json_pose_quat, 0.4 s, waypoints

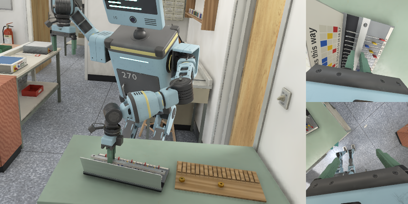R 365 -293 1170, 0 0 -100, 0 -100 0, 110. L 597 148 809, 0 0 -100, -98 -18 0, 16. Base. Camera 1507 713 1477, -86 -37 -35, -42 90 8
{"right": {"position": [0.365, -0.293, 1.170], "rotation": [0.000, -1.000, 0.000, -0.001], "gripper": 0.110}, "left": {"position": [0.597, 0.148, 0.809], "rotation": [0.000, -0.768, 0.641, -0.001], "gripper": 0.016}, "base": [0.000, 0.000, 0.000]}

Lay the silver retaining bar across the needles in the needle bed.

{"right": {"position": [0.365, -0.293, 1.171]}, "left": {"position": [0.597, 0.148, 0.805], "rotation": [0.002, -0.768, 0.640, -0.001], "gripper": 0.000}}
